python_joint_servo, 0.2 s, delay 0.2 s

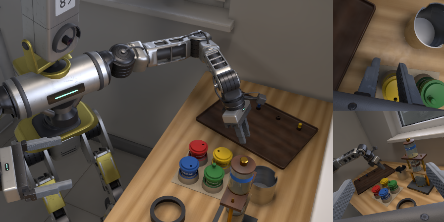R joints 47 30 2 110 -74 80 -13, 434 -141 390, 23 97 -7, 96 -24 -14, 110. L joints 65 83 -57 109 -108 84 51, 438 445 143, 33 17 -93, 44 -90 0, 26. Torso joints 316. Base. Camera 1036 -279 1025, -62 43 -65, 57 82 0
right.servo_j([0.825, 0.532, 0.040, 1.918, -1.299, 1.402, -0.234])
right.gripper.move(0.110)
left.servo_j([1.129, 1.449, -1.002, 1.911, -1.877, 1.473, 0.891])
left.gripper.move(0.026)
torso.move(0.316)
base.move(0.000, 0.000, 0.000)

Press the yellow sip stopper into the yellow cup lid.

left.servo_j([1.058, 1.525, -1.012, 1.663, -1.881, 1.324, 0.777])
